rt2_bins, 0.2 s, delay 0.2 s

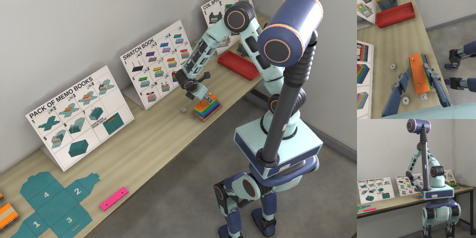R 408 125 88, 21 -51 -84, -93 -36 -1, 47. Base. Camera -588 758 1292, 59 -29 -76, -45 -89 -1

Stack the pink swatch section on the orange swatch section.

0 113 163 134 157 134 128 168 128 128 128
